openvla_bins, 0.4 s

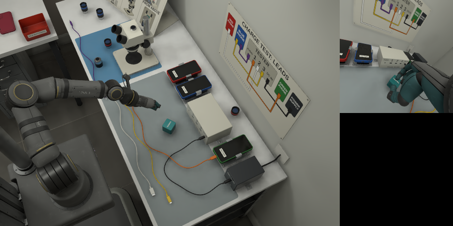R -79 -29 1360, 13 21 97, 95 25 -18, 7, tips 15 25 90, 15 54 91, 6 37 62. Base. Camera 1300, 0 -50 -87

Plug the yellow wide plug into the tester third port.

82 105 156 120 98 78 25 128 128 128 128 128 128 128 128 128 128 128 128
